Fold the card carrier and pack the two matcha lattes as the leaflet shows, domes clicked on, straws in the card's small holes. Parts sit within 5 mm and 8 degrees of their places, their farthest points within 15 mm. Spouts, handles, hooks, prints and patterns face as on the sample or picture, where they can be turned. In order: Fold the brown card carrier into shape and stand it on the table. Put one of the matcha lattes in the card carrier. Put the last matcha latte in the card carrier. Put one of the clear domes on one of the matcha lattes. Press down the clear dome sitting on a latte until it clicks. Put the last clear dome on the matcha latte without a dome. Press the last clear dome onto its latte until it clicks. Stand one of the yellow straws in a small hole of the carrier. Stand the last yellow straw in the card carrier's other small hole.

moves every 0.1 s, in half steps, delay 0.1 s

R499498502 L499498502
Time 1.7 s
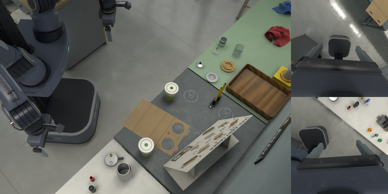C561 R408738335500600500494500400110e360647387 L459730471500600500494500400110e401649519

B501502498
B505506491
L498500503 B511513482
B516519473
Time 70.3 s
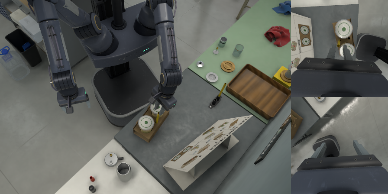C561 R425756379500600500404500473090e408651440 L516763382484598486436501577024e515672460

L590490546494464501500
L590498546494464501500
L589502545494464501500
L591504545493462502500
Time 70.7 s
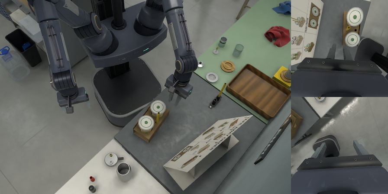C561 R425756379500600500404500473090e408651440 L534759391487597479419502559024e522663468

L589504545493464502500e528484523
L590502546494464501500
L589502545496464502500
L589504545496464502500
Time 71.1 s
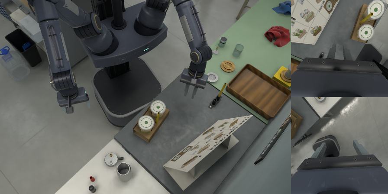C561 R425756379500600500404500474090e408651440 L553760400493596471406503535024e528659474

L589504545494464501500
L587502547494464501500
L587502547494464501500e528498513
L590504546494464501500e527502510
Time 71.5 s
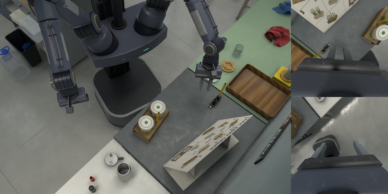C561 R425756379500600500404500474090e408651440 L572761409500594467400502508024e536658479

L593504549494464501500e530504510
L592502547494464501500
L573502539494472501500
L556502529496478502500
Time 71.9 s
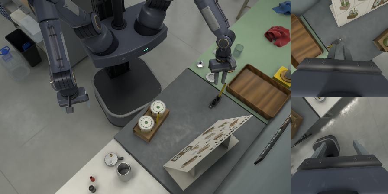C561 R425756379500600500404500473090e408651440 L592762419508593464402501482024e542658481

L528500516
L510498507500496500500
hold
hold
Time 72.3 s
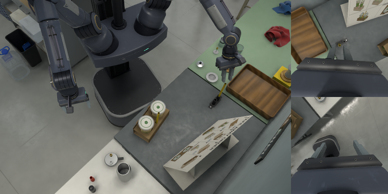C561 R425756379500600500404500474090e408651440 L599762422510592463404500472024e546659482

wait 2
L499500502
hold
L498500503
hold
L499498502
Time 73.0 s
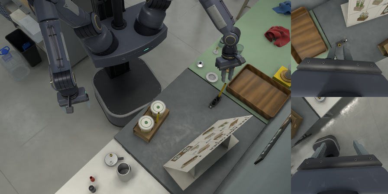C561 R425756379500600500404500473090e408651440 L599762422511592463404500472024e545659482

hold
L500506500
L501520496
L502536491
L504548488
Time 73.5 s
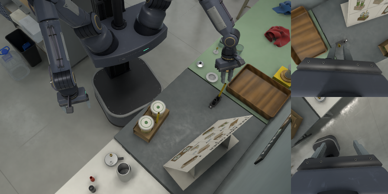C561 R425756379500600500404500474090e408651440 L599765421511592463404500472024e546660481

L504546488
L504542491
L502528494
hold
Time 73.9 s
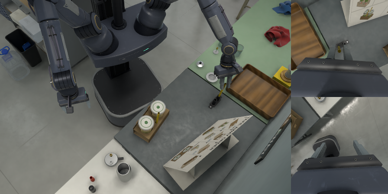C561 R425756379500600500404500474090e408651440 L600775419511593464404500472024e550665477

hold
hold
L499498502500500500485
hold
hold
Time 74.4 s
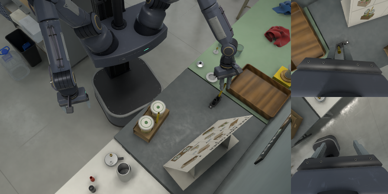C561 R425756379500600500404500474090e408651440 L600776418511592463404500472024e551666476

hold
hold
hold
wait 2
L502478501
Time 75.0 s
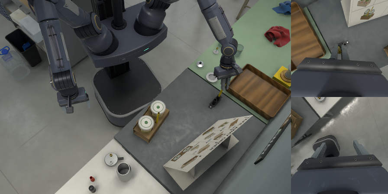C561 R425756379500600500404500474090e408651440 L600776418511592464404500472010e551666476

L502452501e475482507
L497422500
L492404497
L479402485500502500500
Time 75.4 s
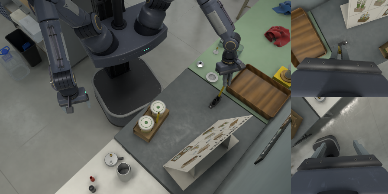C561 R425756379500600500404500474090e408651440 L600764418511592463404500472010e546662478

L460414470500504500500
L440440456500508500500
L425462447500510500500e451494486
L417478441500510500500
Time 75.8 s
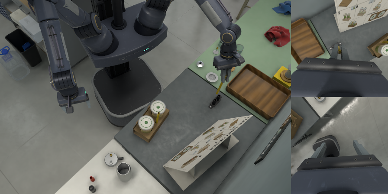C561 R425756379500600500404500474090e408651440 L590748411509592463403500476010e537656482

L412482438500512500500
L412484441500512500500
L410482444499512502500
L409484451499512502500e453506486
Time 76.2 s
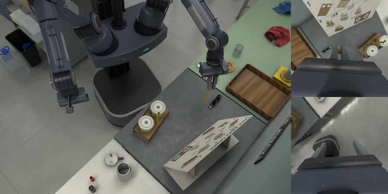C561 R425756379500600500404500473090e408651440 L571744398506593463401500484010e527656478

L406484456498512499500
L401482462500512500500
L398482470500512500500
L399484478500512500500
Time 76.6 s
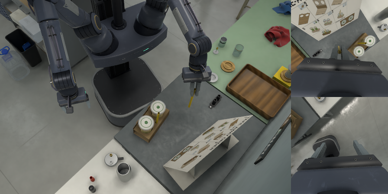C561 R425756379500600500404500473090e408651440 L550741388503593462400500493010e517657476

L396484486499512502500
L393482494499512502500e449496512
L396482500500510500500
L393488504500510500500
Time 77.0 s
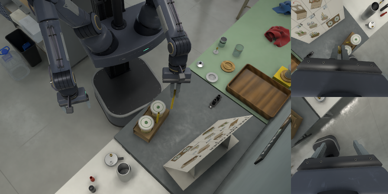C561 R425756379500600500404500474090e408651440 L528737385500592462400500502010e507656478

L399500506500510500500
L412528505499510502500
L428556504499508502500
L453582503500506500500
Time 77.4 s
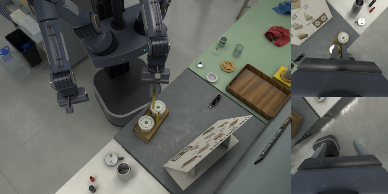C561 R425756379500600500404500474090e408651440 L507741386497592462400500509010e497657480

L480592503e484530468
L495582504
L500558503
L502528504
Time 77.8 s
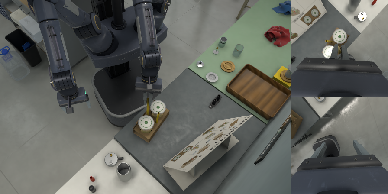C561 R425756379500600500404500473090e408651440 L502759386496593462401500510010e493662474

hold
L500498503
hold
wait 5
L502506501
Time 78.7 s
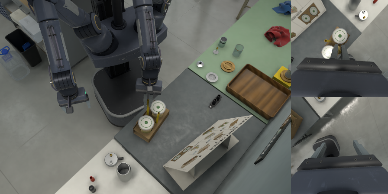C561 R425756379500600500404500474090e408651440 L503761386496592462401500510010e494663473

L502514501
L500516503
L500516503
hold
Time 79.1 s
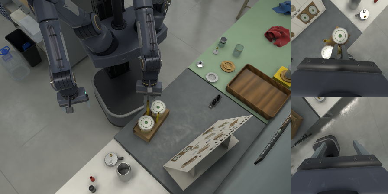C561 R425756379500600500404500473090e408651440 L503764386496592462401500510010e494664472

L500502503499500502500
hold
hold
L500514503
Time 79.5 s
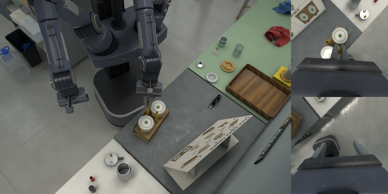C561 R425756379500600500404500473090e408651440 L503765386496592462401500510010e495665471

L500530503
L500540503
L502540501
L500534503
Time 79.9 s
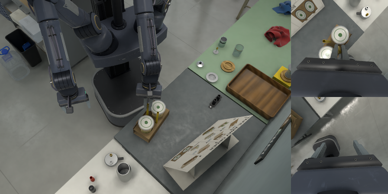C561 R425756379500600500404500474090e408651440 L503771386496592462401500510010e495667469

L500522503500500500514
L500510503
hold
hold
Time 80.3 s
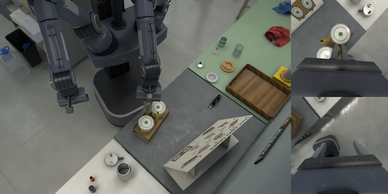C561 R425756379500600500404500473090e408651440 L503776386496592462401500510016e496669466

hold
hold
hold
hold
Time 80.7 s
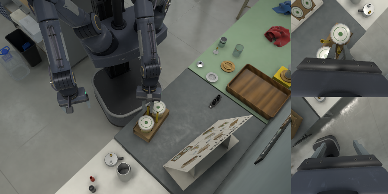C561 R425756379500600500404500474090e408651440 L503776386496592462401500510024e496669466

hold
L500476503
L501452506500500500540
L503430522500500500540
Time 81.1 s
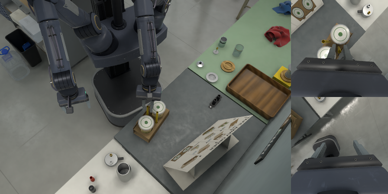C561 R425756378500600500404500473090e408651440 L503773386496592462401500511024e496668467

L510422544500500500540e497450558
L514438575500500500540e504444570
L517464592500500500540
L516480583500500500534
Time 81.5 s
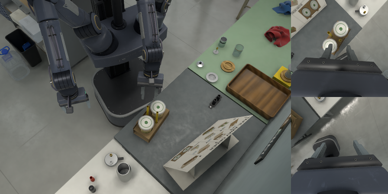C561 R425756379500600500404500473090e408651440 L505759398496592462401500511053e496658478

L512486561
L507494535
L502498514
hold
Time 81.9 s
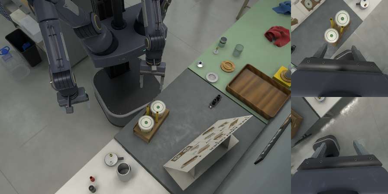C561 R425756379500600500404500474090e408651440 L507757408496592462401500511080e499651489

hold
hold
hold
hold
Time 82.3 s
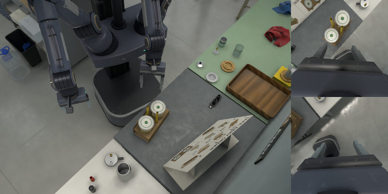C561 R425756379500600500404500474090e408651440 L507757408496592462401500511080e499651489

hold
hold
hold
hold
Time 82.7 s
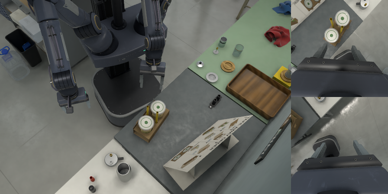C561 R425756379500600500404500473090e408651440 L507757408496592462401500511080e499651489

done
